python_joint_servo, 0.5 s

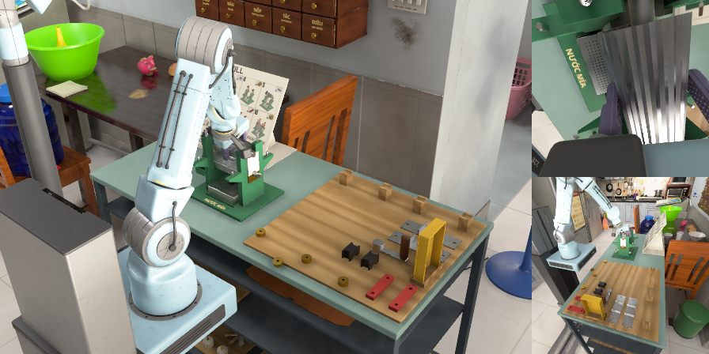R joints 11 21 38 127 -27 19 -53, 466 181 152, 27 24 -93, 96 -2 28, 62. Torso joints 545. Base. Camera -562 -864 955, 64 57 -52, 65 -76 -3
arm.servo_j([0.185, 0.368, 0.663, 2.215, -0.463, 0.340, -0.927])
arm.gripper.move(0.062)
torso.move(0.545)
base.move(0.000, 0.000, 0.000)

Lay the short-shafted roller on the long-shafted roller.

arm.servo_j([0.353, 0.232, 0.812, 2.118, -0.378, 0.624, -1.089])
